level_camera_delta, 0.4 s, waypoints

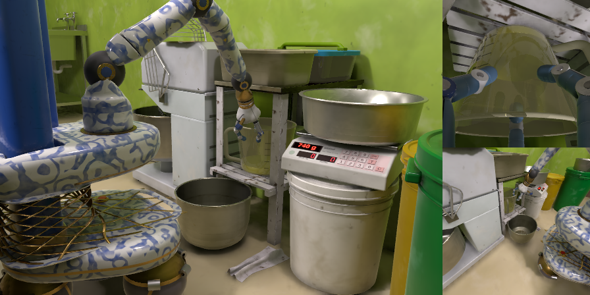R 127 344 1443, 22 89 41, -56 -23 80, 52, tips 0 -33 147, 30 17 147, -29 17 147. Camera 769, 0 26 96, 100 -1 0

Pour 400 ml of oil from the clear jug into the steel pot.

R505540510492501504485t500508500i494496500m507496500
